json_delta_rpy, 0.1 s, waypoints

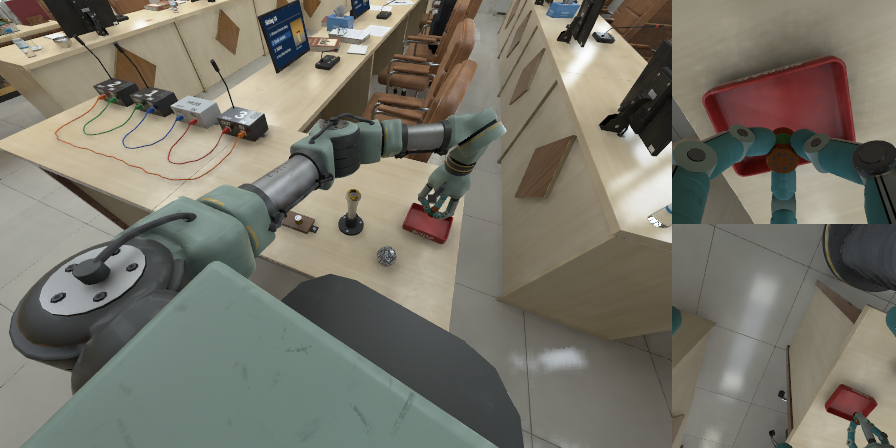R 380 -348 358, 0 0 -100, 0 100 0, 142, tips 0 -82 147, 71 41 147, -71 41 147. L 577 9 83, 0 0 -100, -30 95 0, 16, tips 0 14 146, 13 -8 146, -16 -9 146. Base. Head 31 54. Camera 89 35 572, 50 31 -81, 52 -86 0

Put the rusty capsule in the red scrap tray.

{"right": {"position": {"x": -0.1, "y": 0.9, "z": 0.0}, "rotation": {"roll": -0.1, "pitch": -0.1, "yaw": 0.0}}, "left": {"position": {"x": 1.8, "y": -2.3, "z": -16.8}, "rotation": {"roll": 0.1, "pitch": -0.2, "yaw": 0.0}, "grip": 0.01, "thumb": {"thumb_x": 0.0, "thumb_y": -10.0, "thumb_z": -4.0}, "index": {"index_x": -14.0, "index_y": 8.0, "index_z": -7.0}, "middle": {"middle_x": 14.0, "middle_y": 9.0, "middle_z": -7.0}}, "base": {"forward": -0.1, "left": -0.1, "turn_left": 0.0}, "head": {"pan": -0.2, "tilt": 0.0}}
